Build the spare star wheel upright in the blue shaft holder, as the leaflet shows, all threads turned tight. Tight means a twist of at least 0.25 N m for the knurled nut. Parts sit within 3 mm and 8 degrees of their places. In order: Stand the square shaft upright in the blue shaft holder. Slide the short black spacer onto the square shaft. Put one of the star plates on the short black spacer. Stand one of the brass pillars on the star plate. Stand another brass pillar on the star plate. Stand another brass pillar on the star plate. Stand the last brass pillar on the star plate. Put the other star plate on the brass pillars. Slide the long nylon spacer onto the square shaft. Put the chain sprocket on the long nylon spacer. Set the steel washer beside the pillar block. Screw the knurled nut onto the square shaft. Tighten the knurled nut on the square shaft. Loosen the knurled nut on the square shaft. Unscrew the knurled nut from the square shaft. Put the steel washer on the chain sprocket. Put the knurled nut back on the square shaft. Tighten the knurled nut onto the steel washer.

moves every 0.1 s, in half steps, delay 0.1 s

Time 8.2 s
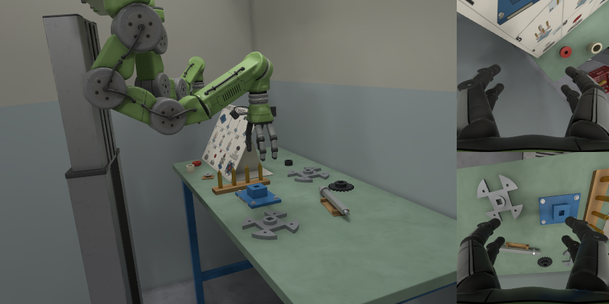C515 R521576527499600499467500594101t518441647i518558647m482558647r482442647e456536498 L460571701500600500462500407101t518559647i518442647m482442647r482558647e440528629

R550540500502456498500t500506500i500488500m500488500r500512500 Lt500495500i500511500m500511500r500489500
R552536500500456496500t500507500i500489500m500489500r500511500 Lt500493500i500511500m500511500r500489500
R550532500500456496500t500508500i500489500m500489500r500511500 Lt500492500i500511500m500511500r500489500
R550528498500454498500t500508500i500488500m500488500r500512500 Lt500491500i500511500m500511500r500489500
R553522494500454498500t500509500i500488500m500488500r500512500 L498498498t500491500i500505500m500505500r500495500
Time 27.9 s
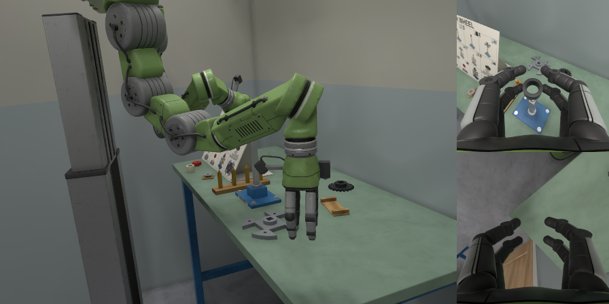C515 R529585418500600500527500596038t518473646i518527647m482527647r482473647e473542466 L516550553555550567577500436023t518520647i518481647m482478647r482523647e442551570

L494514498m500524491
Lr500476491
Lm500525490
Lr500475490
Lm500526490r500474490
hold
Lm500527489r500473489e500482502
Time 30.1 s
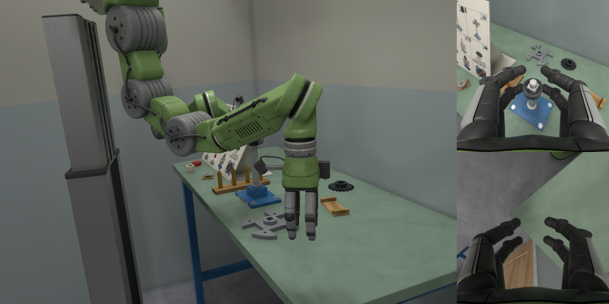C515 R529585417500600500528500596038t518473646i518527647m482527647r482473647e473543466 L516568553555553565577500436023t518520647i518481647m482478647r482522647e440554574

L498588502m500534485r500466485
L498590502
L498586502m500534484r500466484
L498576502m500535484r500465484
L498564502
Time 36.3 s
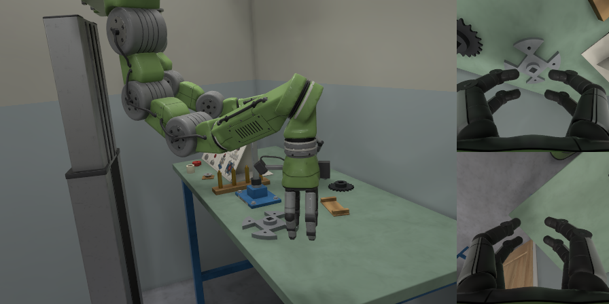C515 R529585418500600500528500596038t518473646i518527647m482527647r482473647e473543466 L565598593513594532415494552042t518530631i518472630m482472630r482528630e480541582

L501544512497488492500
L496522500
L496504498
hold
hold
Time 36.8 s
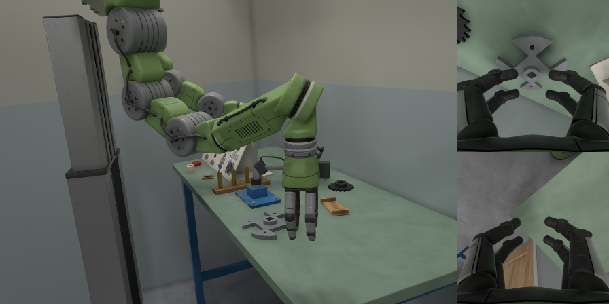C515 R529585417500600500528500596038t518473646i518527647m482527647r482473647e473543466 L566606596515594531410500543043t518530631i518470630m482470630r482529630e480543585

hold
L500518502498502500500
L500538500
L500548500500502500500
L500550500
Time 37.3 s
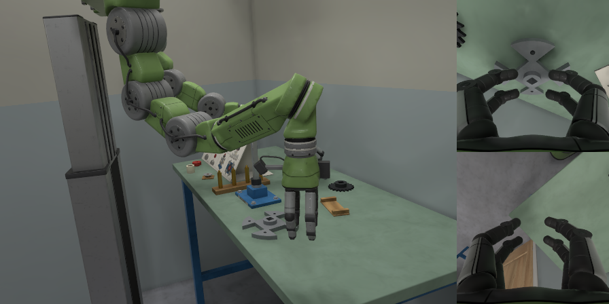C515 R529585418500600500528500596038t518473646i518527647m482527647r482473647e473543466 L566613596514594530410500544043t518530631i518470630m482470630r482529630e481543585

L498542500
L496530502
L498516502
hold
hold
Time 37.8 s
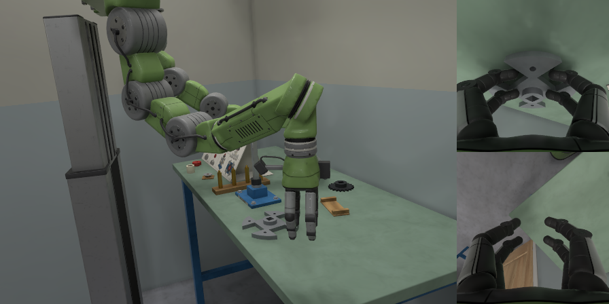C515 R529585417500600500528500596038t518473646i518527647m482527647r482473647e473543466 L567621596515594530410500544043t518530631i518470630m482470630r482529630e482543584

hold
L498500502
L498502502
L496504502
L496506502
L496506502
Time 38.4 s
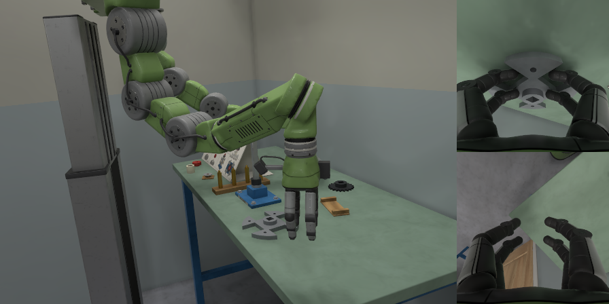C515 R529585417500600500528500596038t518473646i518527647m482527647r482473647e473543466 L567621596515594530410500544043t518530631i518471630m482470630r482529630e482543584

Li500499501
L498498502
hold
L498500502
hold
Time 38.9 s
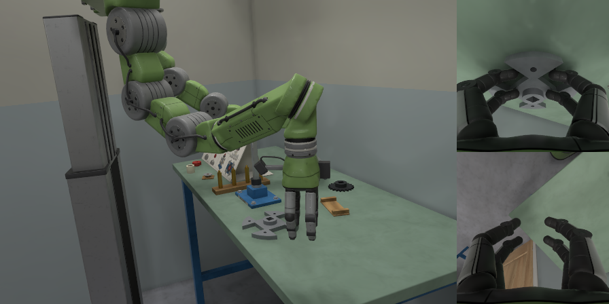C515 R529585417500600500528500596038t518473646i518527647m482527647r482473647e473543466 L567621596515594530410500544044t518530631i518470630m482470630r482530630e483543585

hold
Li500499501
Lt500494500i500505500m500505500r500495500
hold
Lr500495500
L496498502t500498500i500505500m500505500r500495500
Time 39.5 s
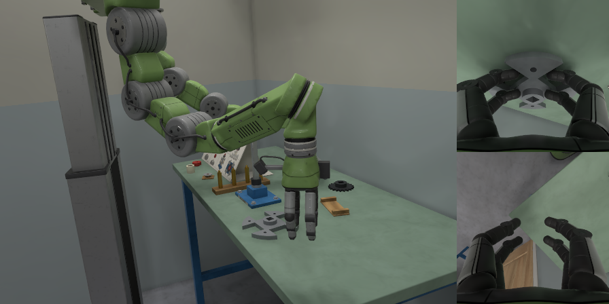C515 R529585417500600500528500596038t518473646i518527647m482527647r482473647e473543466 L567621596515594530410500544037t518526631i518473630m482474630r482526630e482543584

Li500505500m500505500r500495500
Lt500498500r500495500
Lt500497500i500499500m500502500r500495500
Lt500497500m500499500r500500499
Lt500496500r500500499
Lt500499499i500505498m500505498r500495498
Lt500494496i500514494m500514494r500486494
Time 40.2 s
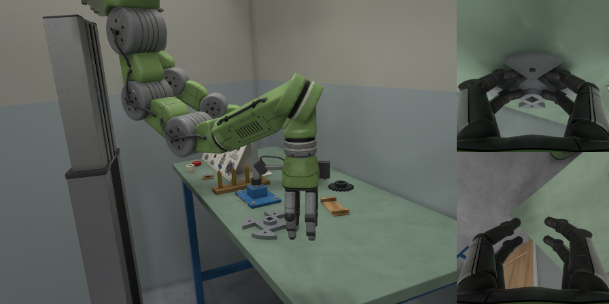C515 R529585418500600500528500596038t518473646i518527647m482527647r482473647e473543466 L566621596515594530410500544028t518520631i518476630m482477631r482522630e482543584

Lt500491494i500519491m500519490r500481491
Lt500490495m500520490r500479490
Lt500489494i500518491m500522488r500477488
Lt500488493i500520489m500524486r500475486
Lt500492495i500514493m500520490r500479490
Lm500519490r500480490
L498486502
L496462502t500492496
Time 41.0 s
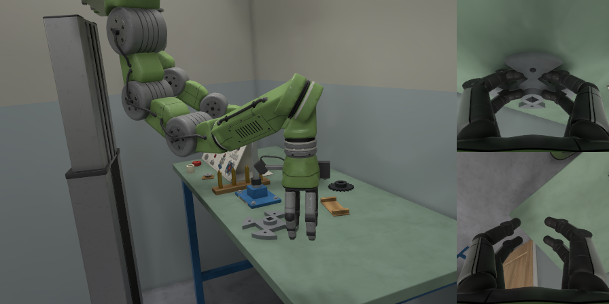C515 R529585417500600500528500596038t518473646i518527647m482527647r482473647e473543466 L566621596515594530410500544023t518519630i518480629m482477630r482522630e482543584

L492432499500510500500i500515493m500520489r500479488
L480402494502526500500t500490495i500517492m500523488r500477487
L465388483502544498500t500488494i500519490m500525486r500474485
L448386472500558498500t500488493i500520489m500526485r500473484
L435390461502566500500
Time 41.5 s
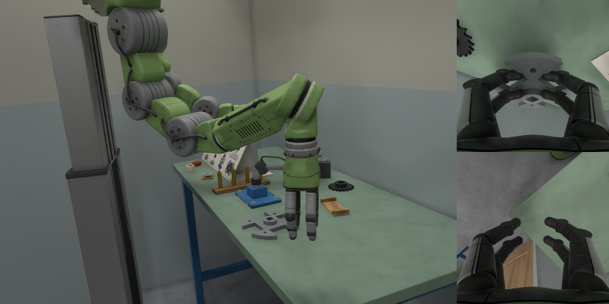C515 R529585417500600500528500596038t518473646i518527647m482527647r482473647e473543466 L561599593523594526424501565022t518518630i518480629m482478631r482522631e468547585

L430398452502570500500m500526484r500473483
L426406448502572500500
L422410443502572498500
L419416439500570498500
L413422437500568500500
